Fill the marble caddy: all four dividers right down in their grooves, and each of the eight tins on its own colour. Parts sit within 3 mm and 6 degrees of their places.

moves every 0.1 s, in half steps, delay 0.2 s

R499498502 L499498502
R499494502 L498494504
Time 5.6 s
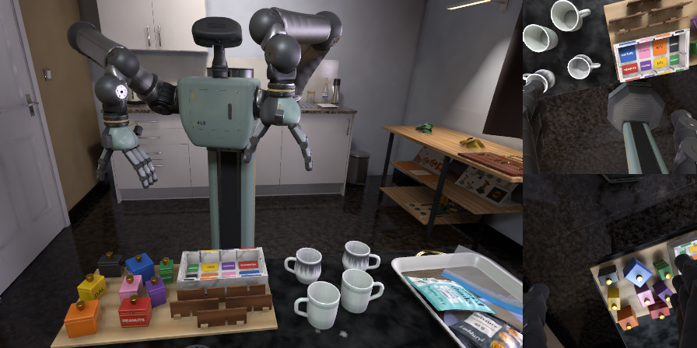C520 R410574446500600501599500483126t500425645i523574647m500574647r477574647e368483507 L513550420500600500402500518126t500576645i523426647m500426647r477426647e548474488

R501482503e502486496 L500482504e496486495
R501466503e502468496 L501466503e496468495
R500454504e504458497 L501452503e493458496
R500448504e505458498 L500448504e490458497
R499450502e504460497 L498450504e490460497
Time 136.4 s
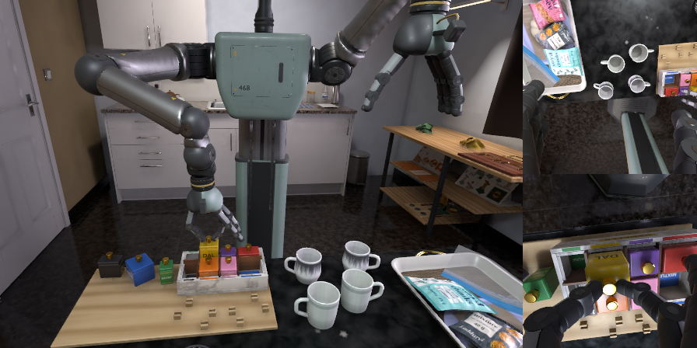C520 R470609427506600501599494509011t500484644i523581644m500513646r477587641e402506448 L570513390500600500400500506126t500576645i523426647m500426647r477426647e597437462

R499510502
R501510503
R499508502
R499508502
R499510502
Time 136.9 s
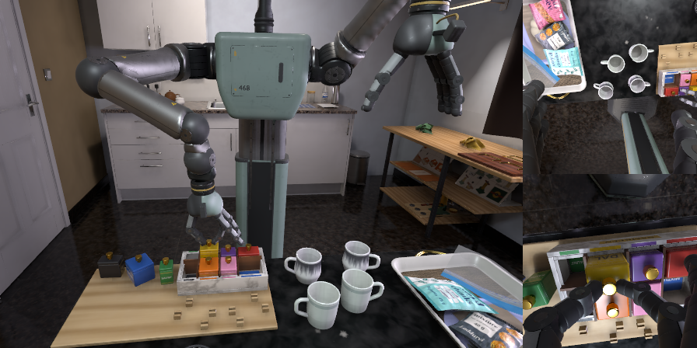C520 R470612427506600501599494509011t500484644i523581644m500513646r477587641e403508448 L570513390500600500400500506126t500576645i523426647m500426647r477426647e597437462

R501510503
R501510503
R499510502
R499508502
R499508502
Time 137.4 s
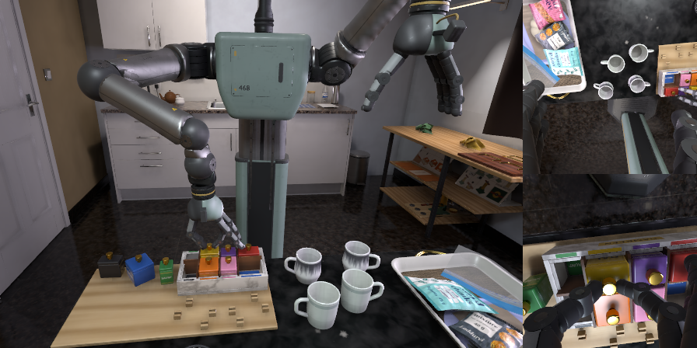C520 R470615427506600501599494509011t500484644i523581644m500513646r477587641e403510448 L570513390500600500400500506126t500576645i523426647m500426647r477426647e597437462

hold
hold
hold
hold
hold
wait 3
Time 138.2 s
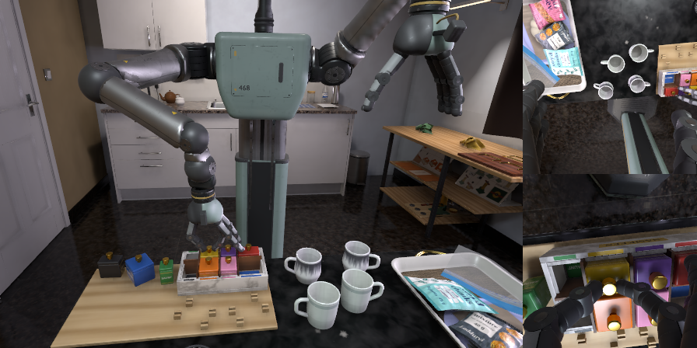C520 R470616427506600501599494509011t500484644i523581644m500513646r477587641e403511448 L570513390500600500400500506126t500576645i523426647m500426647r477426647e597437461

R501498503t500506498i500499500m500490497r500501499
Rt500501500i500499500m500498500r500501500
Rt500499500i500501500m500501500
R499498502i500501500r500501499
R499496502t500499499m500501499
R499494502r500499501
R499486502t500496500m500504500r500501500
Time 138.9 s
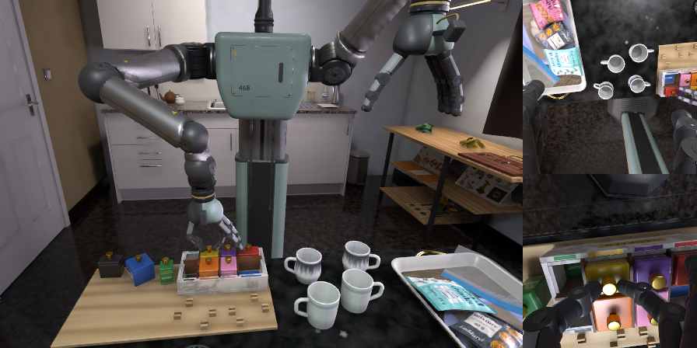C520 R470616427506600501599494509015t500482645i523582644m500515646r477587641e403511448 L570513390500600500400500506126t500576645i523426647m500426647r477426647e597437462

R497476501500498500500m500503500
R487472500500492500500i500505497m500504500r500503498
R472472501500482500500i500511493r500509493
R448482499500464500500i500512492r500508494
R424494498500450500500i500512491m500501501
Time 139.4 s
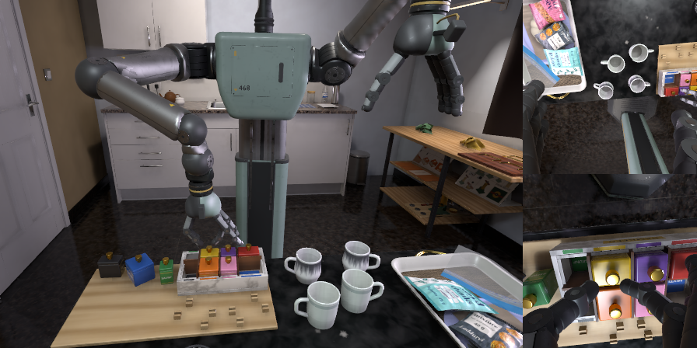C520 R467610427506600502599494516022t500479644i523586642m500519646r477589640e400507449 L570513390500600500400500506126t500576645i523426647m500426647r477426647e597437462

R404500496500438500500i500512491r500511491
R390498493500428500500e450474539
R383500494502420501500e454472539
R379498494500418500500i500502498r500507494e456474540
R379498494500418500500r500504496e461474538
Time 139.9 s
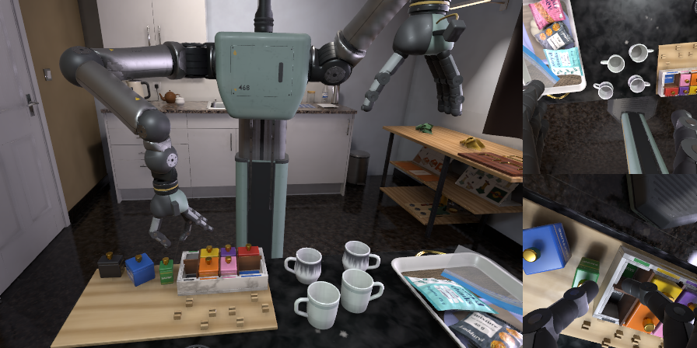C520 R441610424504600505572493569024t500479644i523602630m500520647r477598633e386501459 L570513390500600500400500506126t500576645i523426647m500426647r477426647e597436461

R383498494500420500500r500504496
R395500496500428500500
R409498496500436500500r500504496
R429498496499450502500r500504496e485506519
R449500498499464502500
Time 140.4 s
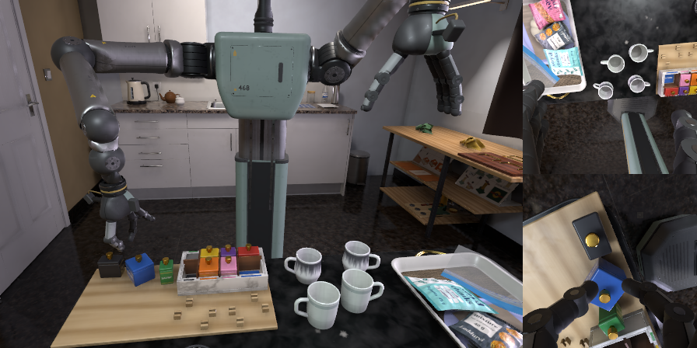C520 R410610422502600507510493599024t500479644i523602629m500520647r477599632e377495470 L570513390500600500400500506126t500576645i523426647m500426647r477426647e597437461

R474500502502480501500
R493498501
hold
R502498501499500502500
hold
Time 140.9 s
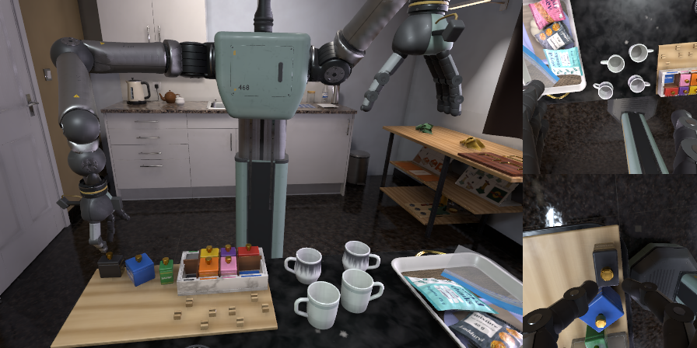C520 R403610422500600507493493599024t500479644i523602629m500520647r477599632e375496472 L570513390500600500400500506126t500576645i523426647m500426647r477426647e597436461

hold
R504504502
R504510502
R502516501
R502520501497502501500t500501501m500498500r500504497
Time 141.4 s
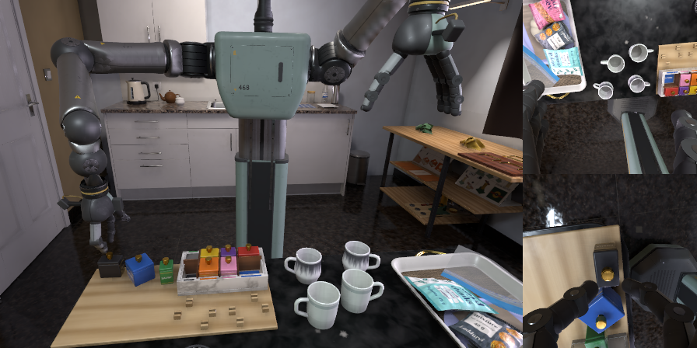C520 R403612422500600507493493599024t500479644i523602629m500520647r477599632e376497471 L570513390500600500400500506126t500576645i523426647m500426647r477426647e597436461

R504524502t500502500i500500501m500495499r500503497
R504524502t500505499i500496503m500490497r500501499
R501518503t500501500i500500501m500500499r500502498
R501512503t500501500m500500501
R500504500t500503501m500503502
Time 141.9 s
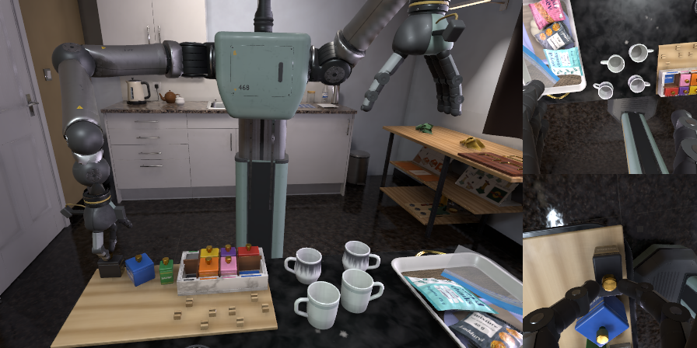C520 R404618422499600506494494600015t500481644i523599633m500514645r477601630e377500470 L570513390500600500400500506126t500576645i523426647m500426647r477426647e597436461

Rt500504500i500503497m500502501
Rt500504500
Rt500504499i500501499m500492498r500499501
Rt500507497i500499501m500485495r500494505
R501496503t500510495i500496503m500480492
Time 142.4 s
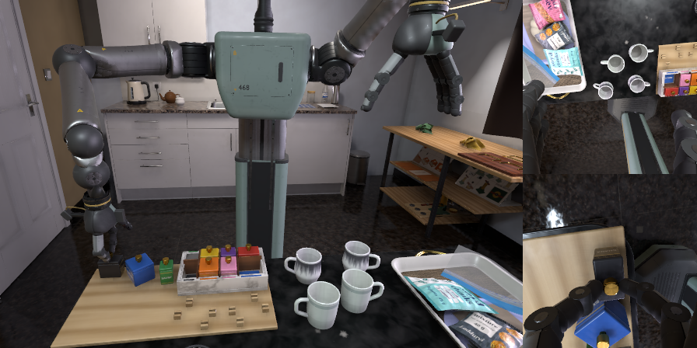C520 R403619421499600506494494600015t500484645i523600632m500517647r477603629e377501470 L570513390500600500400500506126t500576645i523426647m500426647r477426647e597436461

R501486503i500494505m500483493r500494505
R502470501t500511495i500493505r500494505
R504450502t500511496i500493505r500494505
R504438502m500483493r500493505
R504434502500496500500i500494504r500494504
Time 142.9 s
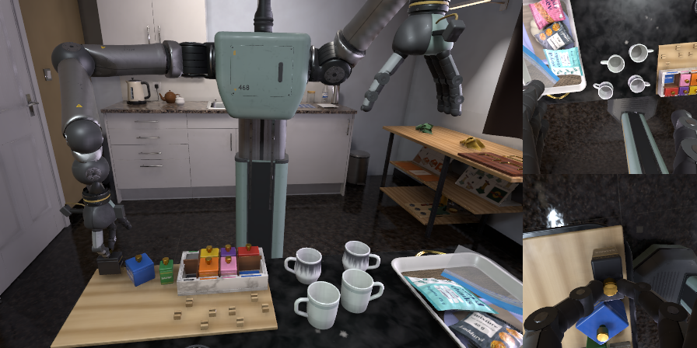C520 R404613421499600506494494600011t500485644i523592638m500514646r477594636e376498471 L570513390500600500400500506126t500576645i523426647m500426647r477426647e597436461

R512436499500490500500
R531452497500476500500r500496502
R553472494502458501500i500498501r500496502e524480468
R576486489502440501500r500496502e538482450
R592494486500426500500r500495502e551486439
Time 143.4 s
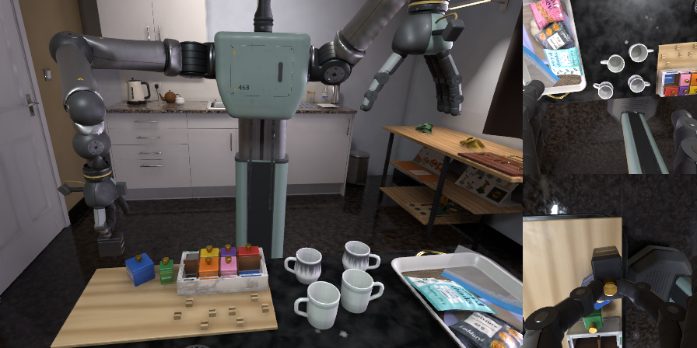C520 R410599421498600505475494597011t500485644i523586642m500514646r477586641e376491471 L570513390500600500400500506126t500576645i523426647m500426647r477426647e597437461

R604498484500416500500i500498501r500495502e561490433
R612500486500410500500r500495502e568490432
R613498484500408500500i500498501r500496502e576490434
R609496484500410500500e581488439
R598500487501418498500e575492450
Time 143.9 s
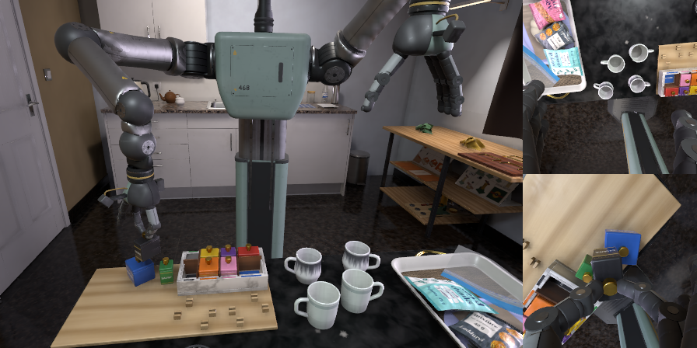C520 R438599416495600503413494550011t500485644i523584643m500514646r477579644e393488454 L570513390500600500400500506126t500576645i523426647m500426647r477426647e597437462

R586502487501428498500i500498501e567494459
R566510492500446500500e556502469
R546514495498462499500e541504479
R522510498499480497500e522506489
Re506504497
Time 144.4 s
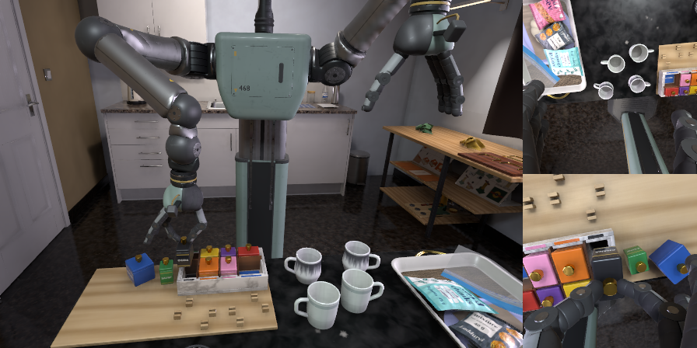C520 R459601413494600500401494492011t500485644i523582644m500514646r477578645e410487444 L570513390500600500400500506126t500576645i523426647m500426647r477426647e597437462

hold
R498498504
hold
R499500502499502502500
R498502499500504504500
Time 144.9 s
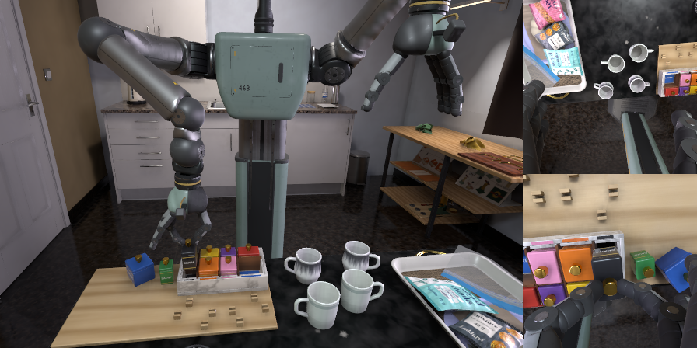C520 R460602413495600499401495489011t500485644i523582644m500514646r477578645e410487444 L570513390500600500400500506126t500576645i523426647m500426647r477426647e597437462

R497504501500504504500
R499504502498504504500
R499504502
R499506502
R499508502
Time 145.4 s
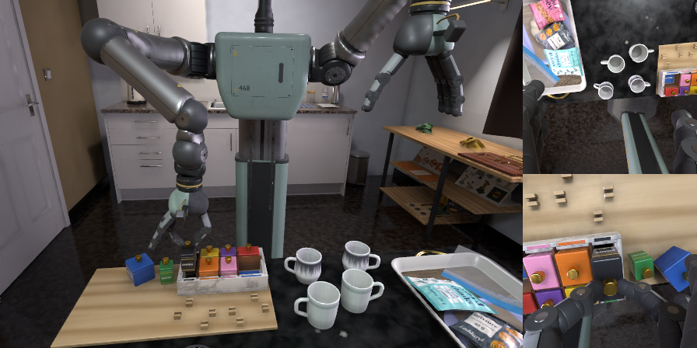C520 R459603412492600499401492492011t500485644i523582644m500514646r477578645e412488443 L570513390500600500400500506126t500576645i523426647m500426647r477426647e597437462

R500508504
R502508505
R503508506
R502508505
R501508503
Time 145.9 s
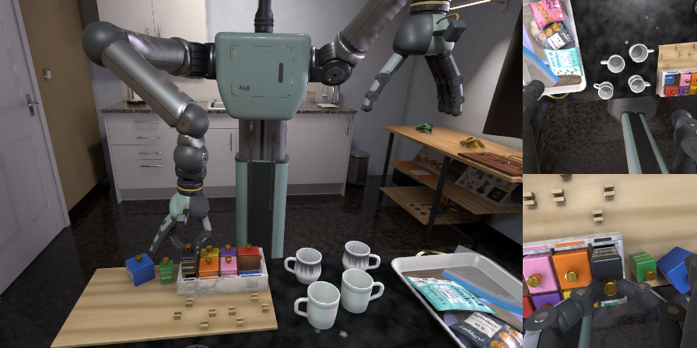C520 R460606413492600499401492492011t500485644i523582644m500514646r477578645e413490442 L570513390500600500400500506126t500576645i523426647m500426647r477426647e597437462

R499508502
R497510501
R497510501
R499510502e498520499
R499508502e500522500
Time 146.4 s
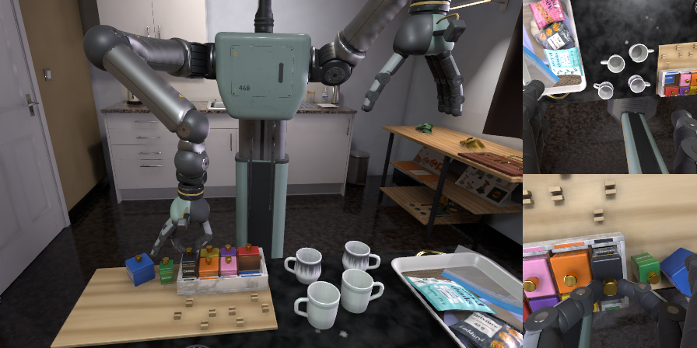C520 R460609413492600499401492492011t500485644i523582644m500514646r477578645e413492442 L570513390500600500400500506126t500576645i523426647m500426647r477426647e597437462

R499510502e500522500
R499510502e497522501
R499506502500500500500
R498508504
R501510503
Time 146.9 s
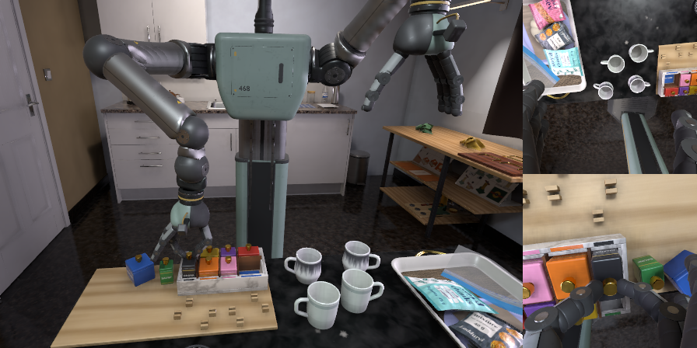C520 R459612413492600499401492492011t500485644i523582644m500514646r477578645e412497442 L570513390500600500400500506126t500576645i523426647m500426647r477426647e597437462

R501510503
R499508502
R499508502
R499510502
hold
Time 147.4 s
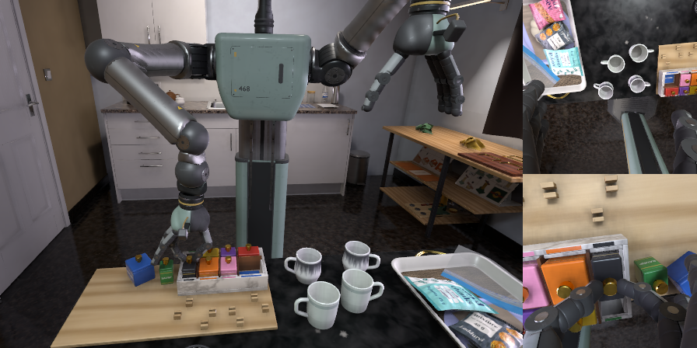C520 R459615413492600499401492492011t500485644i523582644m500514646r477578645e413499442 L570513390500600500400500506126t500576645i523426647m500426647r477426647e597437462

R501502503
hold
hold
R498496504t500510496i500499500m500485494
Rt500504499m500493498
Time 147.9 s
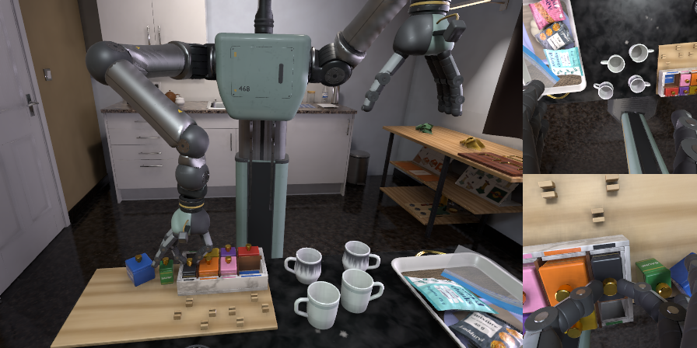C520 R460616413492600499401492492011t500485644i523582644m500514646r477578645e413499442 L570513390500600500400500506126t500576645i523426647m500426647r477426647e597437462

R499496502t500499500i500501500m500500501
Ri500501500m500501500
hold
R501494503t500499500m500500499
R501484503t500498499m500501499
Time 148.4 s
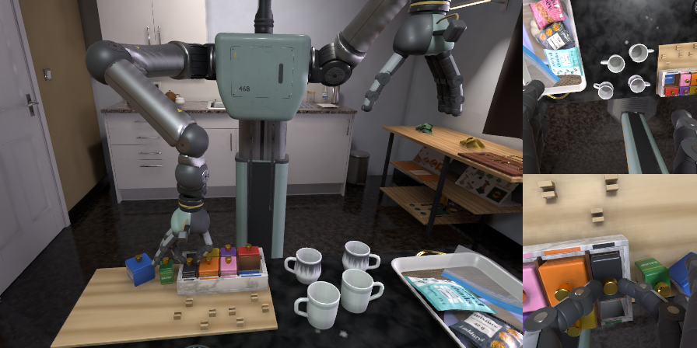C520 R459616413492600499401492492015t500483645i523582644m500516647r477578645e413499442 L570513390500600500400500506126t500576645i523426647m500426647r477426647e597437462

R496476503t500495499m500504499
R486472504500498500500t500496500i500505497m500504500r500506497
R476472507500494500500i500511493r500514492
R458482511501490498500t500498501i500512492r500517491
R445494513501488498500i500512492m500501500r500516490
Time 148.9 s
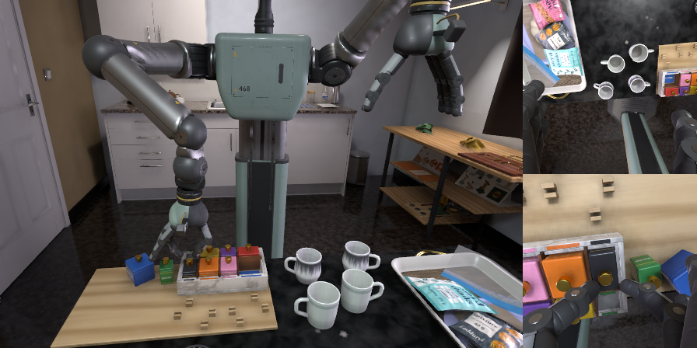C520 R457610413492600499401492490022t500480644i523586642m500519646r477583643e409495443 L570513390500600500400500506126t500576645i523426647m500426647r477426647e597437462

R442500514501488498500i500511491r500512492e454502525
R449500515500488500500i500508493r500508494e454512527
R462500511500490500500i500504496e465514522
R477502508r500503497e483506511
R492498502500498500500
